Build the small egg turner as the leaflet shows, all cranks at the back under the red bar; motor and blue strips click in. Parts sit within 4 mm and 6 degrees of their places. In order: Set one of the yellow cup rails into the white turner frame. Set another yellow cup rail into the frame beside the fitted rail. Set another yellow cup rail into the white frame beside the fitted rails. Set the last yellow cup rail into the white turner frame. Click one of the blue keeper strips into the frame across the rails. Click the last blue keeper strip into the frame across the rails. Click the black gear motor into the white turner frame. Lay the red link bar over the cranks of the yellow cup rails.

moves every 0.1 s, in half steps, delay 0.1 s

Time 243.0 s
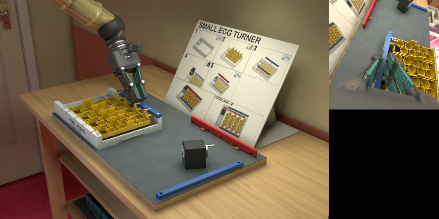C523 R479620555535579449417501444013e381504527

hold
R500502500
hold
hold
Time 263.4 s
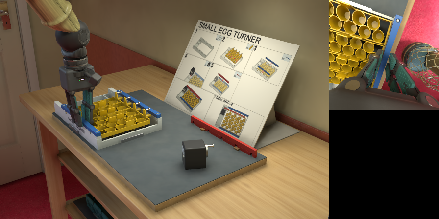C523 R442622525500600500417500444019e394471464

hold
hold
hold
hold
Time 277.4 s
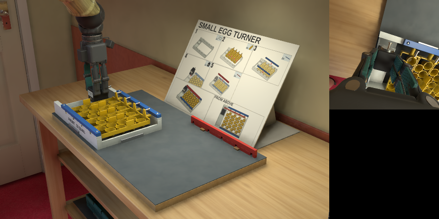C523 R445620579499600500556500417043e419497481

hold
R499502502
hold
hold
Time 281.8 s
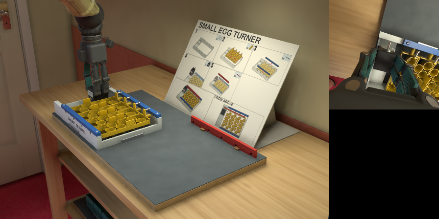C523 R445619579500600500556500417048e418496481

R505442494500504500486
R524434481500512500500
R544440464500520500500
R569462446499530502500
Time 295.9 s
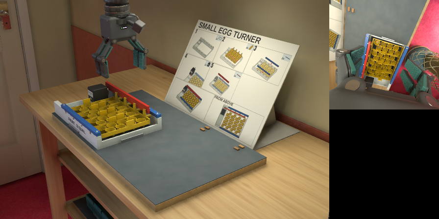C523 R472589528500600500417500444100e399472451

done
